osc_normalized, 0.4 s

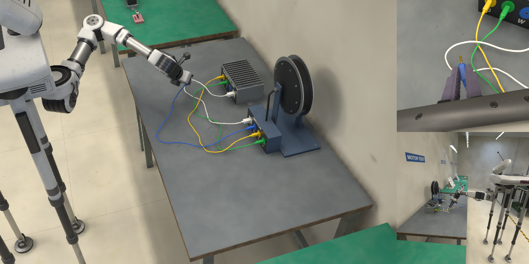R 781 63 92, 52 37 -77, 59 -81 0, 11. Base. Camera 249 -1373 1222, 27 67 -69, 92 -38 -1

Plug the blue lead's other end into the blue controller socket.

[0.447, -0.210, -0.035, 0.002, 0.003, -0.440, 1.00, 0.000, 0.000, 0.000]
